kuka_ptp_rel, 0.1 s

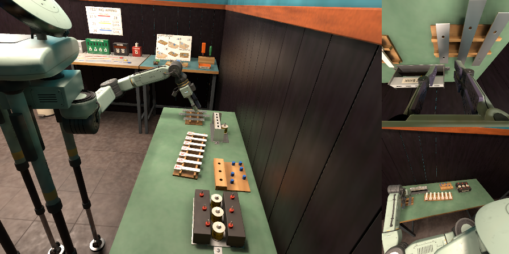R joints -85 89 70 99 -90 -81 -1, 743 292 95, 49 -8 -87, 20 98 2, 39. Torso joints 620. Base. Camera 511 -833 607, 16 86 -49, 99 -15 6

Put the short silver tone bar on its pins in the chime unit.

PTP_REL {A1 -0.31, A2 -0.80, A3 0.34, A4 0.43, A5 0.56, A6 0.42, A7 -0.05}
SET_torso({t1 1.0})
